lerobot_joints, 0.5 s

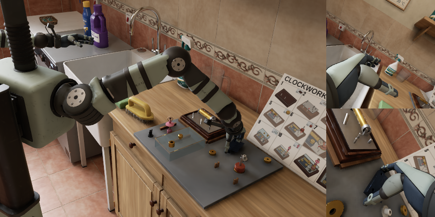R joints 128 38 -40 81 -37 -6 -28, 478 -562 28, 0 1 -100, 100 -10 0, 81, tips 12 -11 103, 20 89 104, 6 89 105, -9 33 55. L joints 142 74 28 116 -9 -7 1, 534 201 271, 19 -97 -15, -98 -19 0, 81, tips 13 10 103, 18 -89 104, 3 -89 105, -11 -90 102. Torso joints 738. Base. Camera -514 -808 761, 75 42 -51, 50 -86 3
{"right_j1.pos": 128.4, "right_j2.pos": 38.2, "right_j3.pos": -40.2, "right_j4.pos": 81.2, "right_j5.pos": -37.0, "right_j6.pos": -6.2, "right_j7.pos": -28.2, "right_grip.pos": 100, "right_thumb_x.pos": 12.3, "right_thumb_y.pos": -10.8, "right_thumb_z.pos": 102.9, "right_index_x.pos": 20.4, "right_index_y.pos": 88.7, "right_index_z.pos": 104.5, "right_middle_x.pos": 5.8, "right_middle_y.pos": 89.0, "right_middle_z.pos": 105.2, "right_ring_x.pos": -8.6, "right_ring_y.pos": 33.5, "right_ring_z.pos": 55.3, "left_j1.pos": 141.8, "left_j2.pos": 73.6, "left_j3.pos": 28.2, "left_j4.pos": 115.8, "left_j5.pos": -9.4, "left_j6.pos": -6.7, "left_j7.pos": 0.9, "left_grip.pos": 100, "left_thumb_x.pos": 12.6, "left_thumb_y.pos": 10.3, "left_thumb_z.pos": 103.3, "left_index_x.pos": 17.8, "left_index_y.pos": -89.0, "left_index_z.pos": 104.3, "left_middle_x.pos": 3.3, "left_middle_y.pos": -89.5, "left_middle_z.pos": 105.3, "left_ring_x.pos": -10.6, "left_ring_y.pos": -90.1, "left_ring_z.pos": 102.1, "t1.pos": 737.8, "forward.pos": 0.0, "left.pos": 0.0, "turn_left.pos": 0.0}

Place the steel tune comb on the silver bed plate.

{"right_j1.pos": 128.4, "right_j2.pos": 38.2, "right_j3.pos": -40.2, "right_j4.pos": 81.2, "right_j5.pos": -37.0, "right_j6.pos": -6.2, "right_j7.pos": -28.2, "right_grip.pos": 76, "right_thumb_x.pos": 12.4, "right_thumb_y.pos": -5.3, "right_thumb_z.pos": 104.5, "right_index_x.pos": 19.6, "right_index_y.pos": 86.0, "right_index_z.pos": 105.3, "right_middle_x.pos": 5.7, "right_middle_y.pos": 80.1, "right_middle_z.pos": 105.2, "right_ring_x.pos": -8.6, "right_ring_y.pos": 33.5, "right_ring_z.pos": 55.4, "left_j1.pos": 141.7, "left_j2.pos": 73.7, "left_j3.pos": 28.2, "left_j4.pos": 115.8, "left_j5.pos": -9.4, "left_j6.pos": -6.7, "left_j7.pos": 0.9, "left_grip.pos": 100, "left_thumb_x.pos": 12.6, "left_thumb_y.pos": 10.3, "left_thumb_z.pos": 103.3, "left_index_x.pos": 17.8, "left_index_y.pos": -89.0, "left_index_z.pos": 104.3, "left_middle_x.pos": 3.3, "left_middle_y.pos": -89.5, "left_middle_z.pos": 105.3, "left_ring_x.pos": -10.6, "left_ring_y.pos": -90.1, "left_ring_z.pos": 102.1, "t1.pos": 737.9, "forward.pos": 0.1, "left.pos": -0.1, "turn_left.pos": 0.0}
